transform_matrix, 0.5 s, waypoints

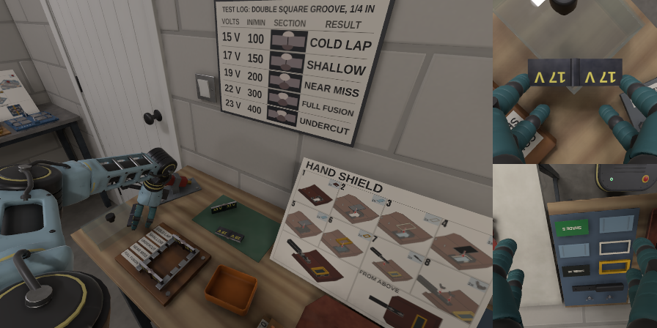R 275 -385 1116, 0 0 -100, 0 100 0, 112, tips 19 -66 131, 19 66 131, -19 66 131, -19 -66 131. L 328 665 856, -27 33 -90, 66 74 8, 85, tips 19 51 131, 19 -50 131, -19 -36 131, -19 35 132. Base. Head 40 33. Camera 120 58 1409, 64 54 -55, 64 -77 0
right matrix: -1.000 -0.001 -0.002 0.275 -0.001 1.000 0.000 -0.385 0.002 0.000 -1.000 1.116; gripper: 0.112; thumb: 0.019 -0.066 0.131; index: 0.019 0.066 0.131; middle: -0.019 0.066 0.131; ring: -0.019 -0.066 0.131
left matrix: -0.700 0.662 -0.267 0.328 0.577 0.745 0.335 0.665 0.421 0.080 -0.904 0.856; gripper: 0.085; thumb: 0.019 0.051 0.131; index: 0.019 -0.050 0.131; middle: -0.019 -0.036 0.131; ring: -0.019 0.035 0.132
base: 0.000 0.000 0.000
head: 0.697 0.576

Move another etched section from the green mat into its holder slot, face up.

right matrix: -1.000 -0.001 -0.001 0.275 -0.001 1.000 0.001 -0.385 0.001 0.001 -1.000 1.116
left matrix: -0.683 0.665 -0.303 0.326 0.597 0.747 0.294 0.666 0.422 0.020 -0.907 0.865; gripper: 0.071; thumb: 0.019 0.048 0.132; index: 0.019 -0.046 0.132; middle: -0.019 -0.045 0.132; ring: -0.019 0.044 0.132
